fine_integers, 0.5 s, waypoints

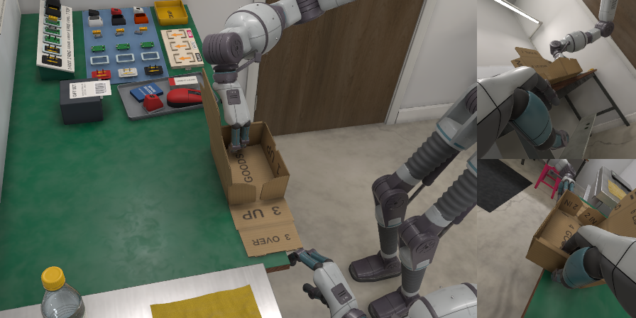R 656 -112 825, -1 -13 -99, 1 99 -13, 4, tips 22 59 152, 30 83 153, 6 84 152. L 585 294 722, 26 -72 -64, -22 60 -77, 55, tips 22 -20 153, 30 -95 154, 6 -96 155. Base. Camera 980 914 1731, -23 -70 -68, -96 26 6
65572,-11209,82471,-217,-31225,2009,368,2168,5945,15171,2978,8316,15314,591,8390,15238,58550,29421,72241,-4666,26823,-12520,5527,2165,-1986,15315,2981,-9535,15424,588,-9570,15453,0,0,0

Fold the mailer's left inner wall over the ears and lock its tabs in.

65509,-11281,82079,-200,-31255,2156,0,2595,8498,13920,2923,6604,14838,557,7481,14928,58796,26802,80274,-4164,27361,-11979,5460,2162,-1936,15315,2943,-9488,15422,571,-9510,15430,2,5,0
